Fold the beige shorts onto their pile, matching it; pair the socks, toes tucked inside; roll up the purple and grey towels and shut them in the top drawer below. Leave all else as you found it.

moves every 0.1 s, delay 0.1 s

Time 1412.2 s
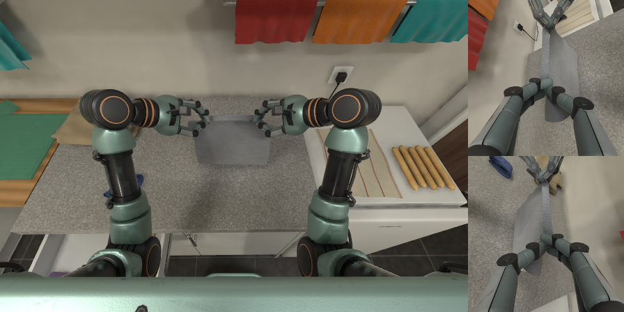C555 R519601355436561547499439579000t500493645i512499645m488508646e551623273 L482601354563561548501561421000t500505645i512502644m488492647e449624272 E500556

R500494510500501499500 L499495510501499502500
R500497511500501498500 L500497511500498502500
R500502511 L500502511500498502500
R500505511501501499500 L500504510
R500506510501501499500 L500507510500499501500
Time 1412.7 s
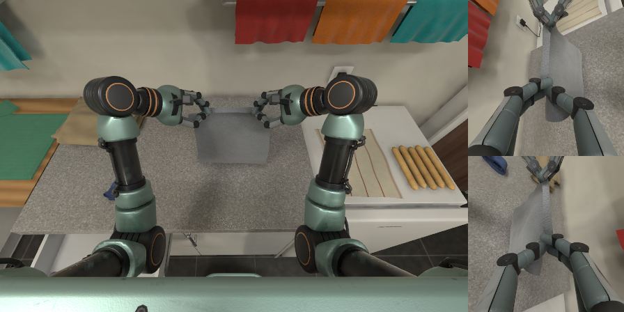C555 R519601361438563548499439579000t500493645i512499645m488508646e551621277 L482601361560563550501562421000t500505645i512502644m488492647e451622276 E500556

R500507508 L500507509500499501500
R500507508500501499500 L500507509501499501500
R500508509 L500508509501499502500
R500508509500501499500 L500508508
R500508508 L501508508500499501500
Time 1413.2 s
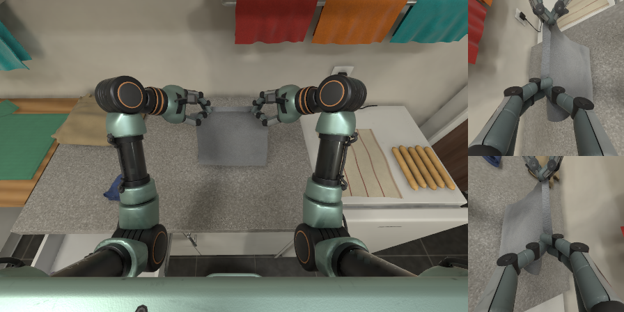C555 R519606367440564548499439579000t500493645i512499645m488508646e550621278 L482606366557564551501562421000t500505645i512502644m488492647e452621277 E500556

R500508508500501499500 L500508509
R500508508 L500508508500499501500
R500509508500501499500 L500508508500499501500
R500509508501501499500 L500509508
R500509507501501499500 L500509507500499501500
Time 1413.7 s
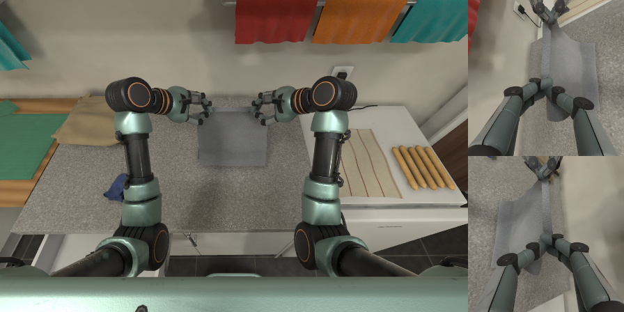C555 R519611372442565549499439579000t500493645i512499645m488508646e550620279 L482611371556565552501562421000t500505645i512502644m488492647e452621278 E500556

R500509507500501499500 L500509507
R500509506500501499500 L500509507
R500509507 L500509507
R500510506500500499500 L500510506500499501500
R500509506500501499500 L500509506
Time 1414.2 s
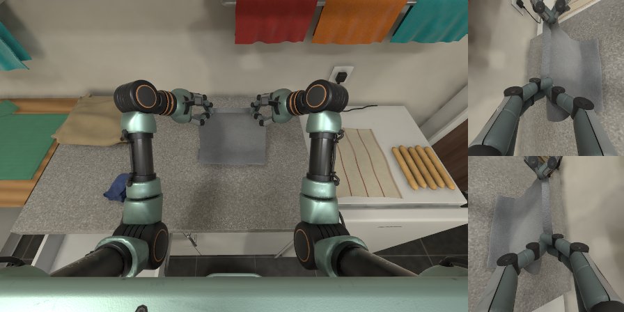C555 R519617376443566550499439579000t500493645i512499645m488508646e550620279 L482617376554566552501561421000t500505645i512502644m488492647e453621278 E500556

R500507505 L500507504
R500505503 L500505503
R500502501501500499500
hold
R500499498500500500500
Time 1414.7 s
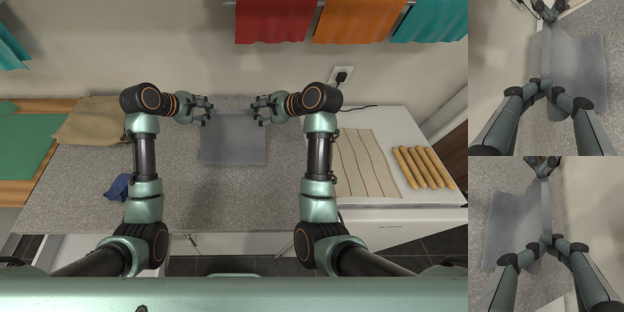C555 R519619378444566551499438579000t500493645i512499645m488508646e550620279 L482619377554566552501561421000t500505645i512502644m488492647e452621278 E500556

hold
hold
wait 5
R500496497 L500496498
R500493496 L500493496
R500490494 L499490494
